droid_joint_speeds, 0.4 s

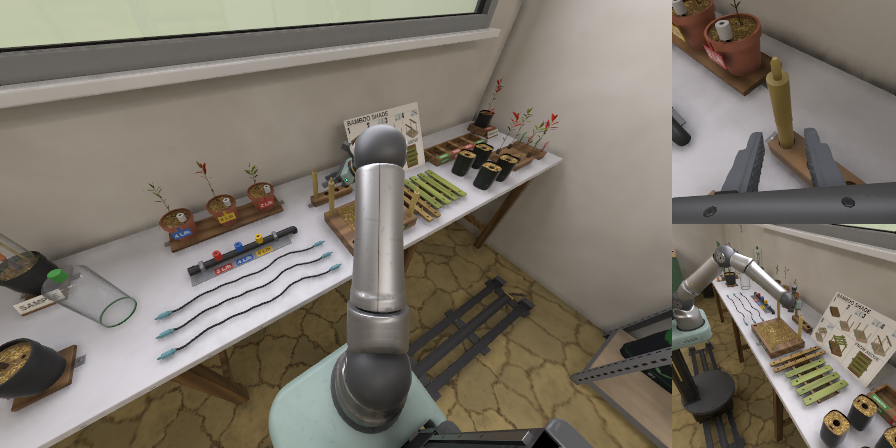R joints 33 45 -9 83 69 69 59, 640 -250 126, 58 57 -58, 70 -72 -1, 35. Torso joints 469. Base. Camera 0 108 661, 58 -36 -73, -53 -85 0

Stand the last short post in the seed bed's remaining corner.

[-0.10, 0.09, 0.05, -0.05, 0.06, -0.13, 0.02, 0.68, 0.000, 0.000, 0.000, 0.000]
